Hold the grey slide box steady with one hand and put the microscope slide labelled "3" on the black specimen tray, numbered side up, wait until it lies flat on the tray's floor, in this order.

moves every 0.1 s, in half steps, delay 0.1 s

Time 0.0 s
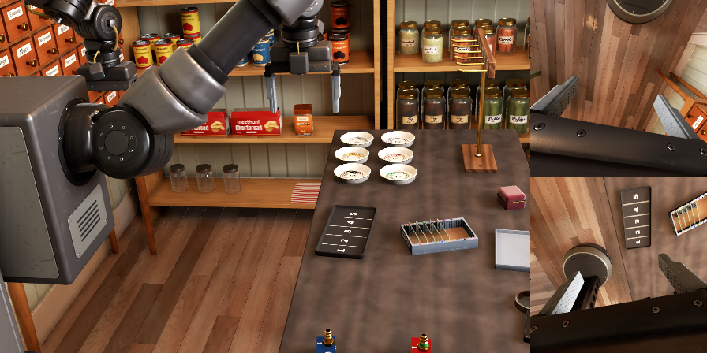C526 R512618555500600500598500482110e518536494 L414627579500600500402500518110e358528553

hold
R500504500 L500504500
R500518500e500518500 L500518500e500518500
R500536500e500536500 L500536500e500536500
R500552500e500550500 L500552500e500550500
R499558502e503554502 L500560500e502554504
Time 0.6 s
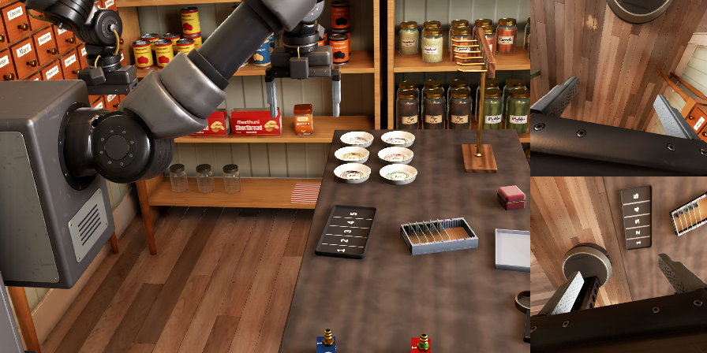C526 R512621555500600500598500482110e518539494 L414630579500600500402500518110e358531553

R500554500e503552502 L500556500e502550504
R498548499e502548501 L498548499e499546502
R498544499e498544499 L498542499e498544499
R498540499e498544499 L498540499e497544498
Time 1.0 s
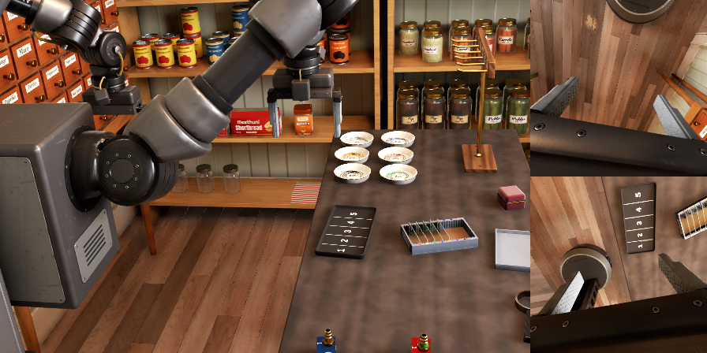C526 R513632555500600500598500482110e519549494 L414641579500600500402500518110e358541553

R500528500e495538496 L500530500e496538495
R500514500
hold
hold
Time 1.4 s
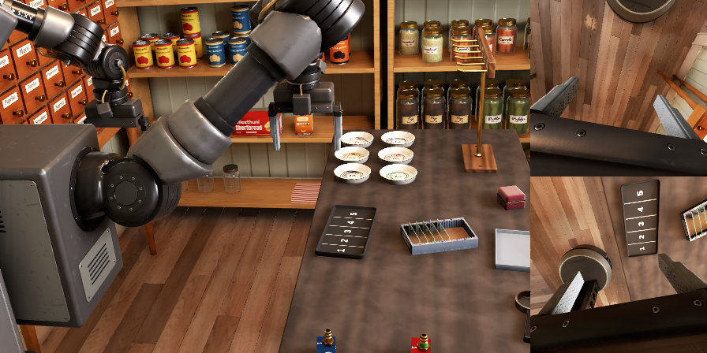C526 R512638555500600500598500482110e518556494 L414647579500600500402500518110e358548553

hold
hold
R510508500500508500492 L511508496496494495500
R522514497500518500500 L527514490492486487500
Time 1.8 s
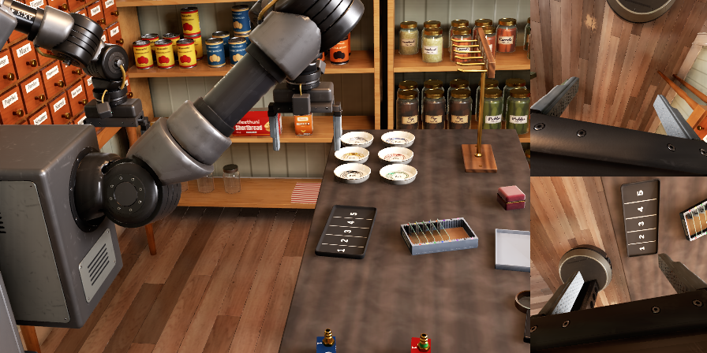C526 R512638555500600500598500482110e518556494 L414647579500600500402500518110e358548553

R543526492500532500500 L550526482483474475500
R561538488500546500500e520522490 L571534478477464468500
R582552483500562500500e524528488 L594546470466452458500
R597560482500572500500 L612552466458446452500
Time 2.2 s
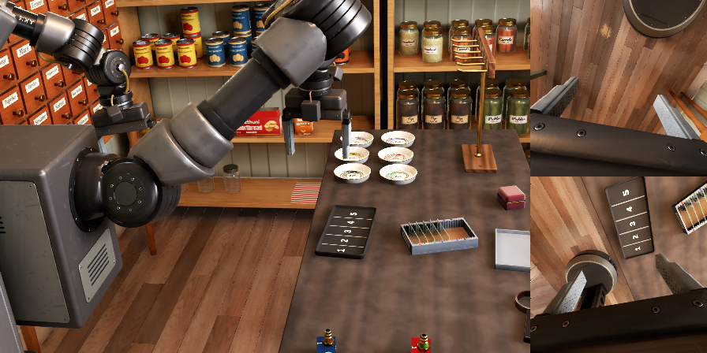C526 R519642554500600500593500464102e521559493 L422651575514599492401514502110e355554561

R604566480500578500500 L619554463451444452500
R607568480498580499500 L620552462446444452500
R607568480500580497500 L620550462439448455500
R604566480500578497500 L616548464436452455500
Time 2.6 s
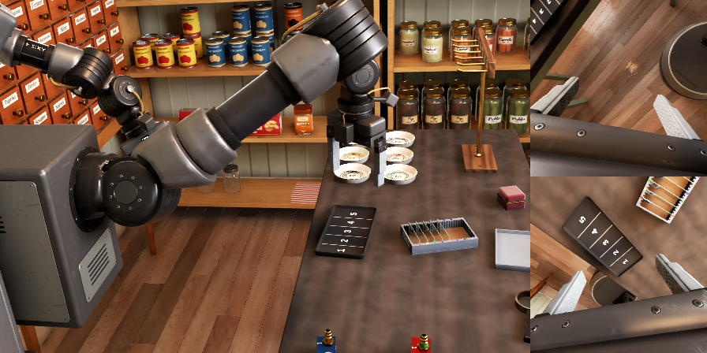C526 R539654550499600500564500423102e528568491 L444661568548584474416536460110e351577579

R599564481501570498500 L613548464431458459500
R593564482501560498500 L611546465427462461500
R581560485501544498500 L607544467427468464500
R567552487501530498500 L599538471433474466500
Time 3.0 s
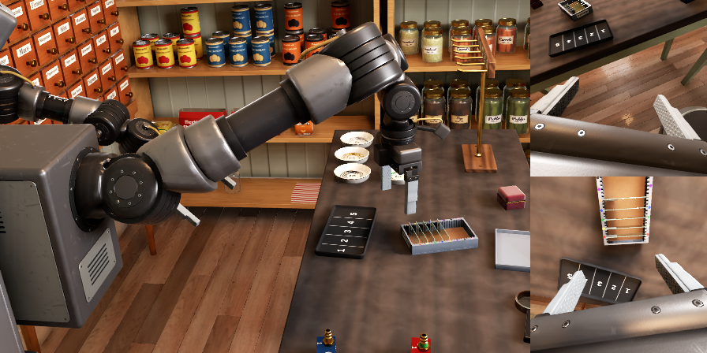C526 R558667546500600500522500402102e533579492 L466670561575553461441527424110e353612587

R549540491501514498500 L581532475444482471500
R533530492 L559524481457486478500
R517516497 L533512489475492487500
hold
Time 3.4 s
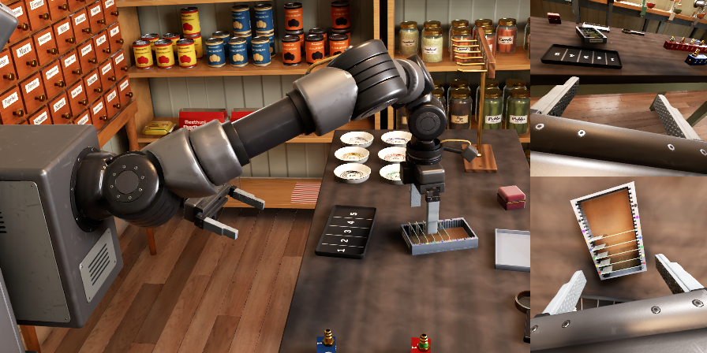C526 R569676544500600500508500400102e534585495 L482677556588522457456503410110e359642580

hold
L498500499
hold
hold
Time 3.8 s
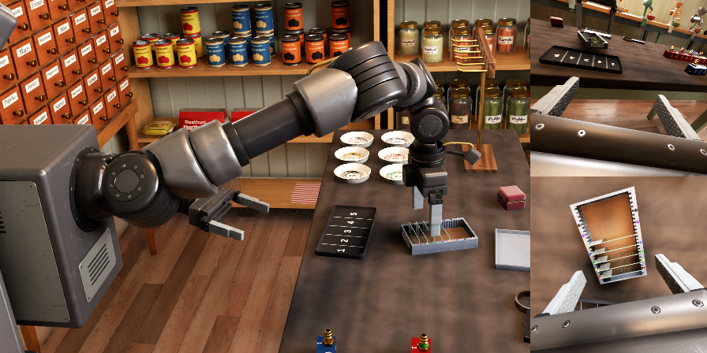C526 R569677544500600500509500400102e535586495 L484678555589518458457500410110e360645578

R506502502
R513506502
R515516503500498500500
R512528504
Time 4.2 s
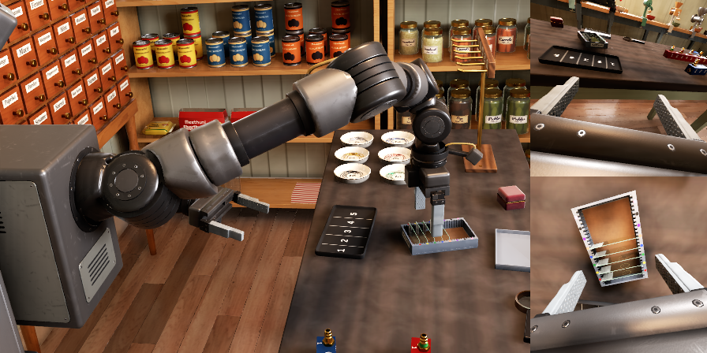C526 R571677544500600500509500400102e534586496 L484678555589518458457500410110e360646578

R506538502
R503540500
R500538497
R498532499500500500500
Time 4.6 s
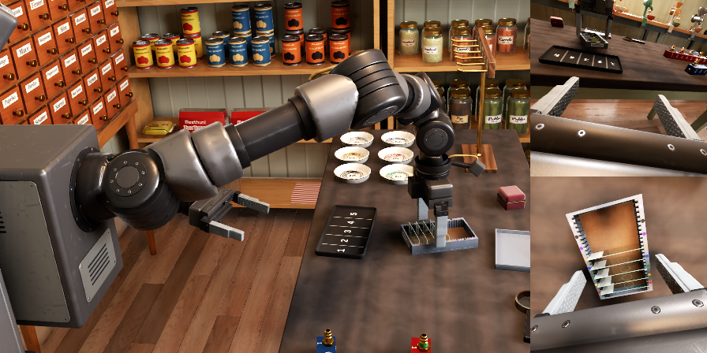C526 R572685544500600500510500400102e535590499 L484678555589518458457500410110e360645578

R498520499
hold
R500500500
R500498500500500500477
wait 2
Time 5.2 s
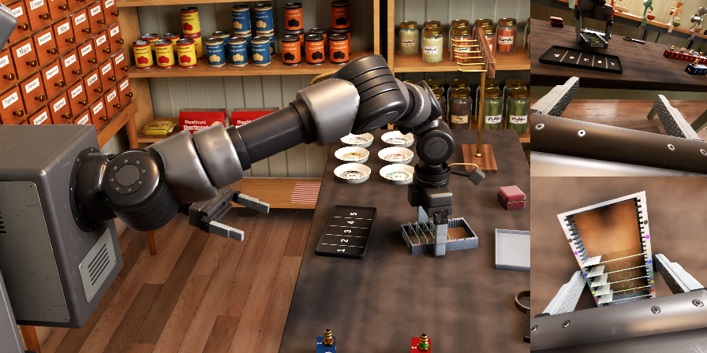C526 R572688544500600500510500400102e535592499 L484678555589518458457500410110e360645578

hold
hold
hold
hold
hold
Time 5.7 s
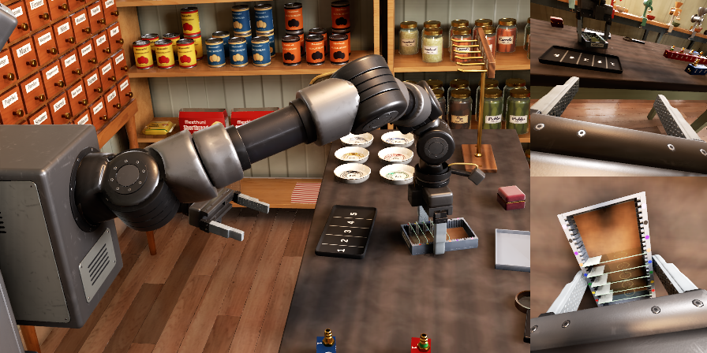C526 R572688544500600500510500400087e535592499 L484678555589518458457500410110e360645578

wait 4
R500494500
R498486499
R497474500
R496464499500498500500
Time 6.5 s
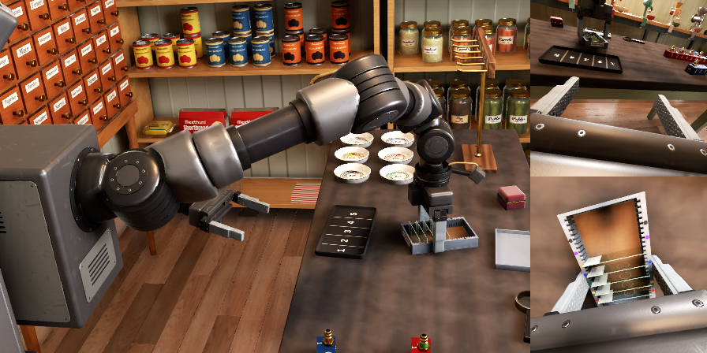C526 R572687544500600500509500400086e535591499 L484678555589518458457500410110e360645578

R492458501500490500500
R483462500500480500500
R473472500500468500500
R464482498500458500500
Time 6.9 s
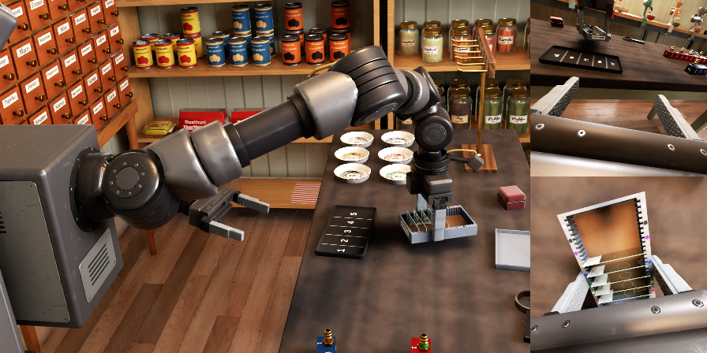C526 R571680544500600500516500401086e535587497 L484678555589518458457500410110e360645578

R457490498500448500500
R451496499500444500500
R450498498500442500500
R450498498500442500500
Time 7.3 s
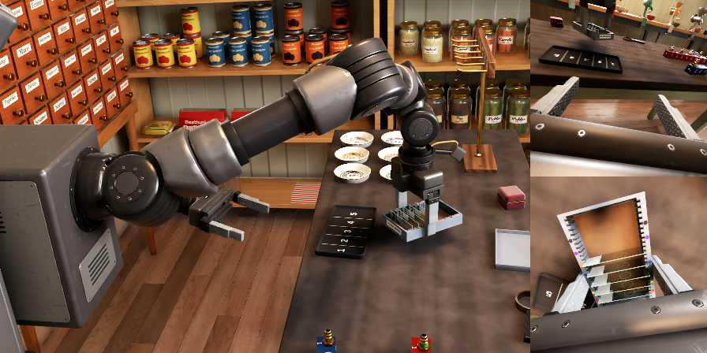C526 R563678544500600500546500411086e534584494 L484678555589518458457500410110e360646578

R450498498500440500500
R450498498500440500500
R450498498499440502500
R448498499499440502500
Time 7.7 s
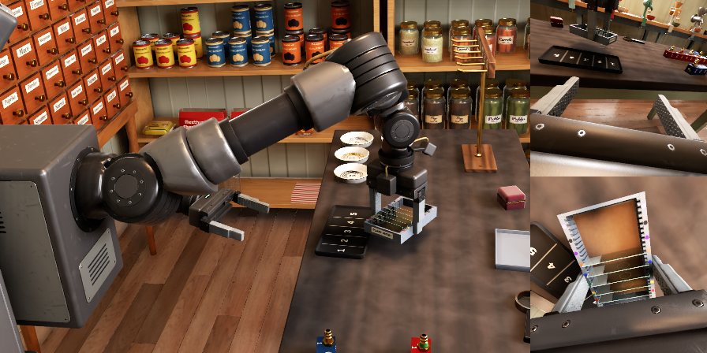C526 R554678544500600500577500436086e534581491 L484678555589518458457500410110e360646578

R450500498500440500500
R450498498500440500500
R450498498500440500500
R450498498500440500500
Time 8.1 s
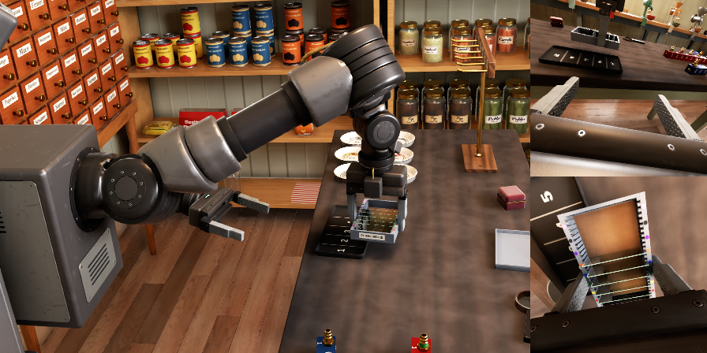C526 R544678544500600500596500472086e533578490 L484678555589518458457500410110e360646578

R448498499500442500500
R448498499500442500500
R450498498500440500500
R450498498500440500500
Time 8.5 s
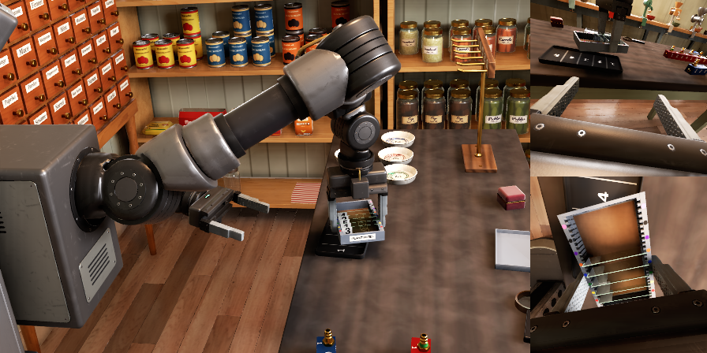C526 R534678543501600500599499511086e531575491 L484678555589518458457500410110e360645578

R450498498499440502500
R448500496499440502500
R450500498500440500500
R448500499500442500500
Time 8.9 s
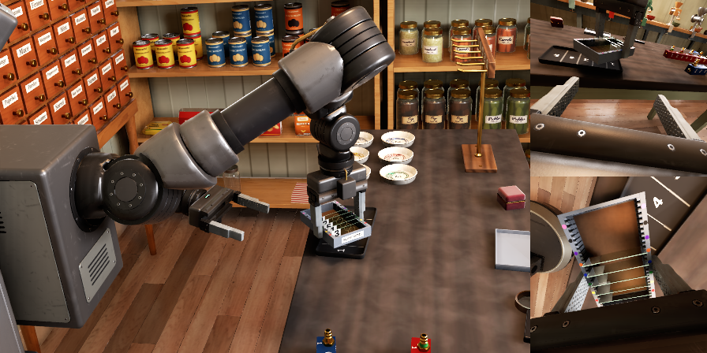C526 R525678543500600500587500550086e529572493 L484678555589518458457500410110e360645578

R448498499500442500500
R448498499499444502500
R448498504500452503500
R445498507500460500500
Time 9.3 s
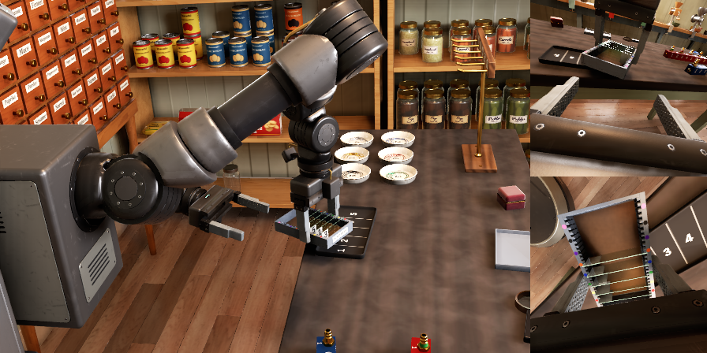C526 R515678543501600500561500579086e527569497 L484678555589518458457500410110e360645578

R442498514500474500500
R440498521500484500500
R441500523
R445500524
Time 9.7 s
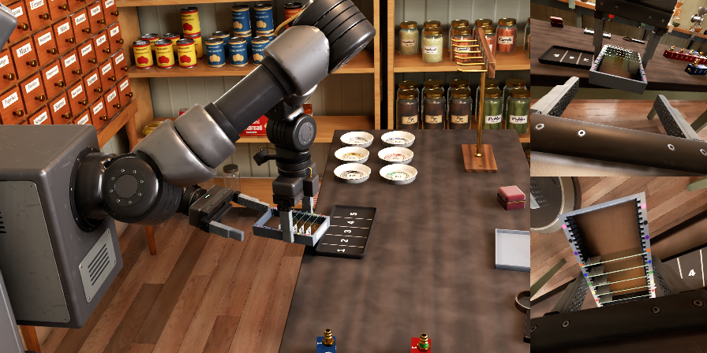C526 R503678546501600500543500590086e522566506 L484678555589518458457500410110e360645578

R455498521
R465498517e491504523 L500498500500500500469
R480498507e503510510
Re504508501
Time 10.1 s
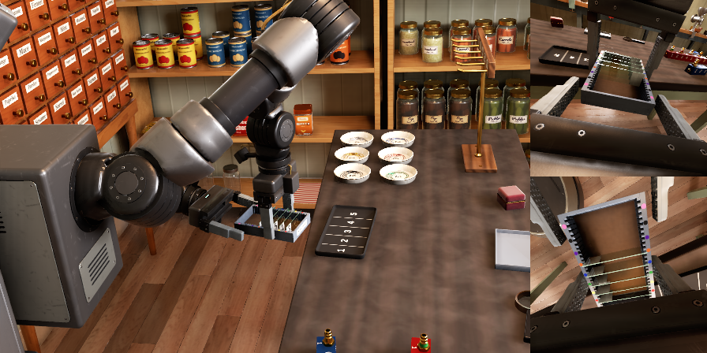C526 R495678550500600500543500590086e519565512 L484678555589518458457500410110e360646578

hold
hold
hold
R500500500 L498500499
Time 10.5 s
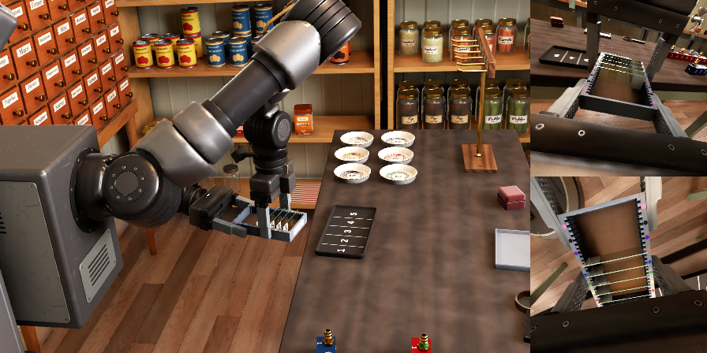C526 R494678550500600500543500590086e519566512 L484677555589518458457500410086e360645578

R500500500 L498500499500500500504
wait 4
R500500500500500500516
hold
hold
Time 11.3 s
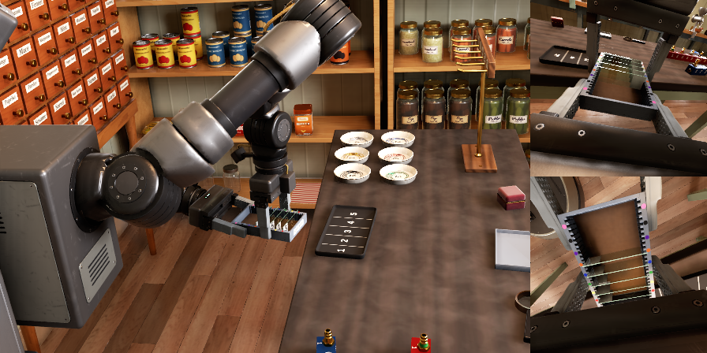C526 R494678550500600500543500590086e519566512 L484678555589518458457500410086e360645578

hold
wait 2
R500496500
R500488500
R500476500
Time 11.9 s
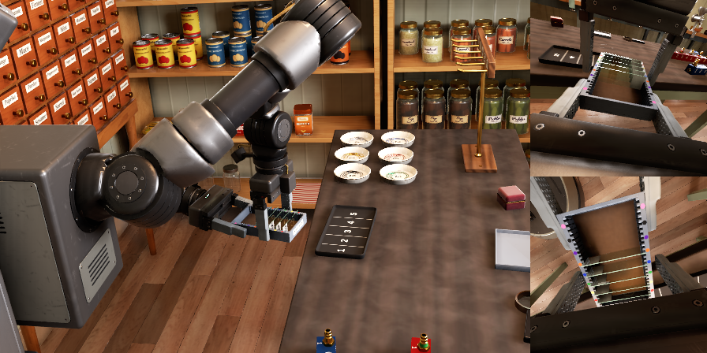C526 R494678550500600500543500590102e519566512 L484678555589518458457500410086e360645578

R498462499
R501456498500492500460
R501458498500480500460
R507470498500464500460
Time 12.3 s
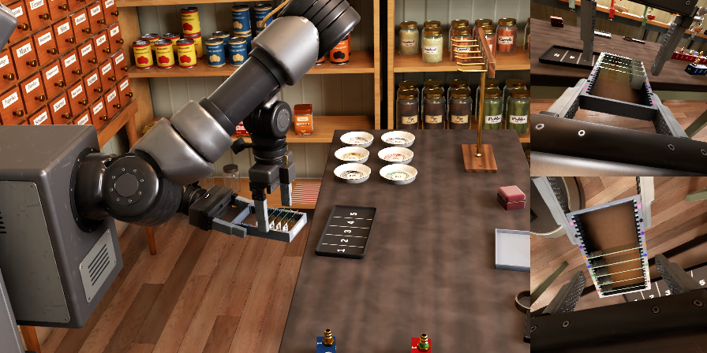C526 R494672550500600500542500591102e518563508 L484678555589518458457500410086e360645578

R510484497500446500460
R512496494500432500460
R512502494500424500460 L500500500
R513502492500422500460
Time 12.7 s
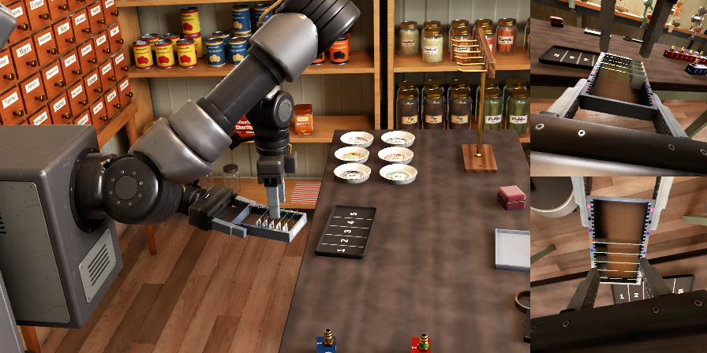C526 R496668550500600500510500599050e518560505 L484678555589518458457500410086e360645578

R512502494500420500471
R513502492500420500500
R514502495500420500500
R515502493500422500500
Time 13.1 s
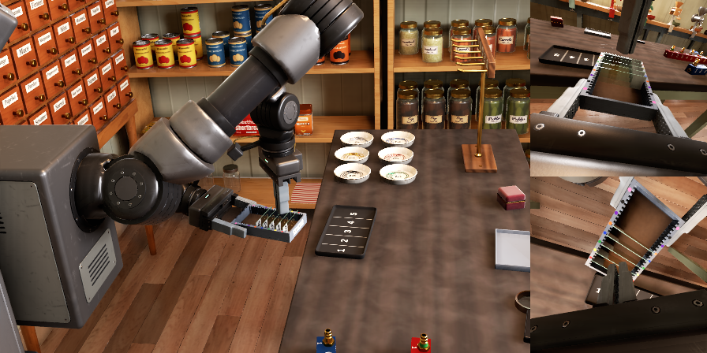C526 R498668548500600500459500591004e519561503 L484678555589518458457500410086e360645578

R512502494500422500500
R510502493500428500500
R509502494500440500500
R508502496500458500500
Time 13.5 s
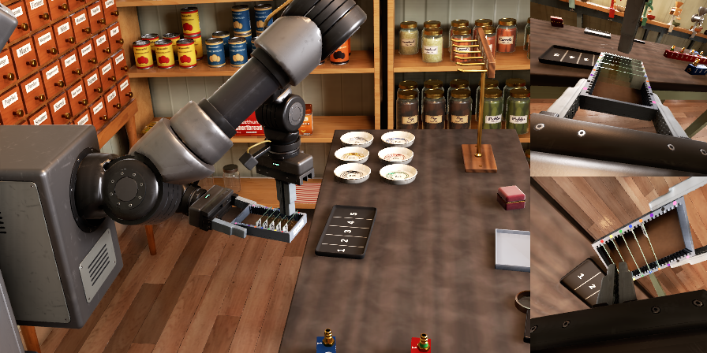C526 R501669547500600500419500559004e520561501 L484678555589518458457500410086e360645578

hold
R500500500501494498500
hold
R497498500500500500500
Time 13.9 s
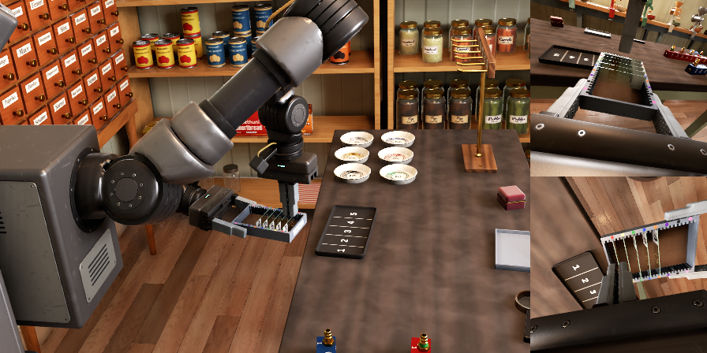C526 R502669547500600500410500543004e520561501 L484678555589518458457500410086e360645578

R500498500
hold
R500500500
R498506499
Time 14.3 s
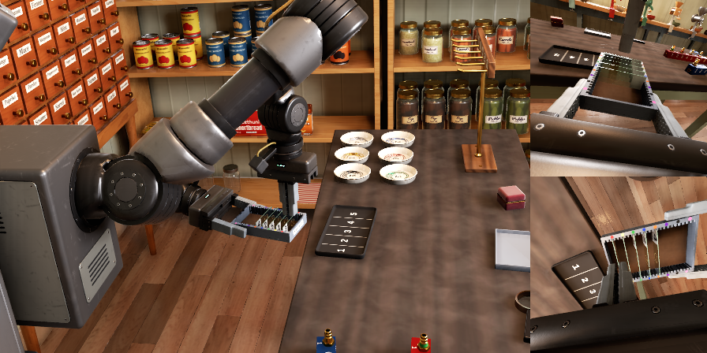C526 R502669547500600500410500543004e520561501 L484678555589518458457500410086e360645578

R497512500
R498520499
R499524502
R500524500
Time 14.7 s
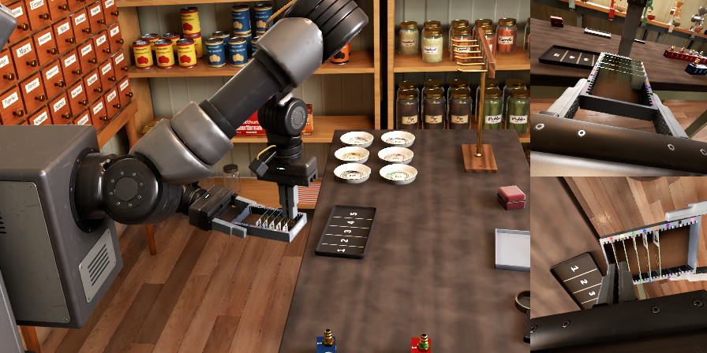C526 R502672547500600500410500543004e521563503 L484678555589518458457500410086e360645578

R500520500
R498514499
hold
hold
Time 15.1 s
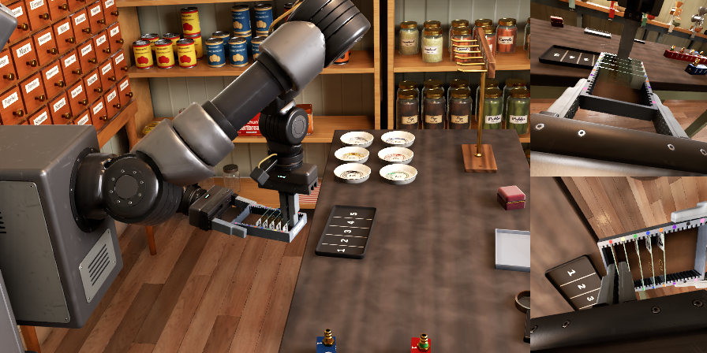C526 R502675547500600500410500543004e522565504 L484678555589518458457500410086e360645578

R500498500500500500497
hold
hold
hold
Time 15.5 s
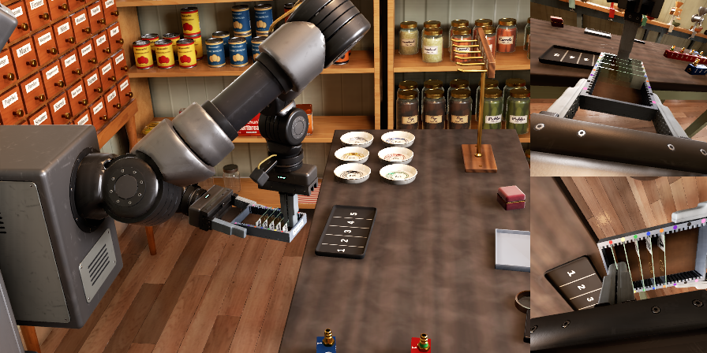C526 R502675547500600500410500543000e522565504 L484678555589518458457500410086e360645578

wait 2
R500496500
R500490500
R500482500
R498476499
